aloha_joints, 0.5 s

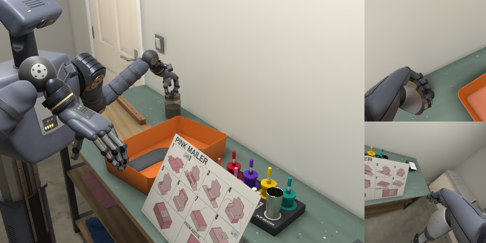R joints 89 54 -50 122 -99 100 -132, 459 -200 1321, 0 0 -100, 97 26 0, 96, tips 15 -12 123, 21 106 124, 4 106 125, -13 107 122, -28 104 102. L joints -34 31 83 108 34 -90 18, 119 722 1071, -1 0 -100, -29 -96 0, 18, tips 14 -30 124, 24 -63 126, 6 -63 125, -10 -42 56, -22 -42 51. Torso joints 831. Base. Camera 982 -782 1783, -42 79 -44, 89 46 -2
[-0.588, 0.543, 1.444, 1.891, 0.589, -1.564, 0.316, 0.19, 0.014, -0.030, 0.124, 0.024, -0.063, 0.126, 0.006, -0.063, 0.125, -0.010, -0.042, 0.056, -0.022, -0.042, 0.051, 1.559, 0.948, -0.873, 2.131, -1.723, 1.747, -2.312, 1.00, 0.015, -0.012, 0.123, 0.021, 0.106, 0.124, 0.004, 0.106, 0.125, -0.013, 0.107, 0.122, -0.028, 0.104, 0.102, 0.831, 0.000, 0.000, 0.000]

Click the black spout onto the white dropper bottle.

[-0.468, 0.668, 1.175, 1.912, 0.605, -1.554, 0.354, 0.04, 0.017, -0.044, 0.121, 0.022, -0.055, 0.123, 0.006, -0.057, 0.122, -0.010, -0.043, 0.056, -0.021, -0.042, 0.051, 1.559, 0.948, -0.873, 2.131, -1.723, 1.747, -2.312, 1.00, 0.015, -0.012, 0.123, 0.021, 0.106, 0.124, 0.004, 0.106, 0.125, -0.013, 0.107, 0.122, -0.028, 0.104, 0.102, 0.831, 0.000, 0.000, -0.001]
